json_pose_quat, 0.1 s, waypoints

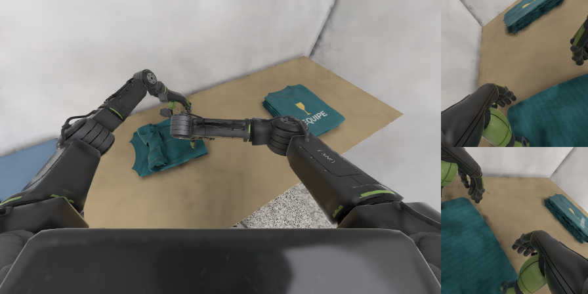R 467 92 65, 0 15 -99, 80 -59 -9, 64, tips 15 7 124, 21 87 125, 4 87 125, -13 87 122, -27 89 109. L 628 201 63, -12 5 -99, -60 80 11, 75, tips 14 -2 124, 21 -92 126, 4 -92 126, -13 -93 121, -27 -91 108. Base. Head 0 57. Camera 94 2 598, 54 0 -84, 0 -100 0
{"right": {"position": [0.467, 0.092, 0.065], "rotation": [0.066, -0.892, -0.446, -0.031], "gripper": 0.064, "thumb": [0.015, 0.007, 0.124], "index": [0.021, 0.087, 0.125], "middle": [0.004, 0.087, 0.125], "ring": [-0.013, 0.087, 0.122], "little": [-0.027, 0.089, 0.109]}, "left": {"position": [0.628, 0.201, 0.063], "rotation": [0.048, 0.317, -0.946, -0.042], "gripper": 0.075, "thumb": [0.014, -0.002, 0.124], "index": [0.021, -0.092, 0.126], "middle": [0.004, -0.092, 0.126], "ring": [-0.013, -0.093, 0.121], "little": [-0.027, -0.091, 0.108]}, "base": [0.000, 0.000, 0.000], "head": [0.001, 1.001]}

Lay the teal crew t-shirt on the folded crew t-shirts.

{"right": {"position": [0.468, 0.092, 0.064], "gripper": 0.062, "thumb": [0.015, 0.009, 0.124], "index": [0.021, 0.086, 0.125], "middle": [0.004, 0.086, 0.125], "little": [-0.028, 0.089, 0.109]}, "left": {"position": [0.629, 0.200, 0.062], "thumb": [0.015, -0.002, 0.124], "index": [0.021, -0.091, 0.126], "ring": [-0.013, -0.092, 0.121], "little": [-0.027, -0.094, 0.107]}, "head": [-0.014, 1.001]}
